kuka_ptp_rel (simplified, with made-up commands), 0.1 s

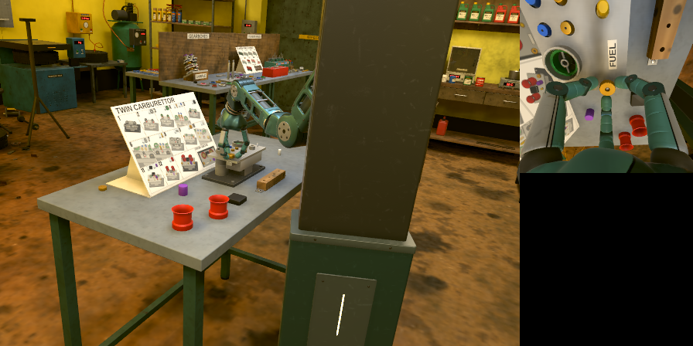R joints -43 26 86 -6 -72 -172, 460 336 112, 1 0 -100, -83 -56 -1, 30, tips 0 -23 152, 20 12 152, -20 11 152. Torso joints 816. Base. Camera -865 131 545, 94 7 -35, 10 -99 7

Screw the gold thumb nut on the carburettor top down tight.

PTP_REL {A1 0.01, A2 -0.15, A3 0.23, A4 0.02, A5 -0.09, A6 -0.01}
GRIP(29.8)
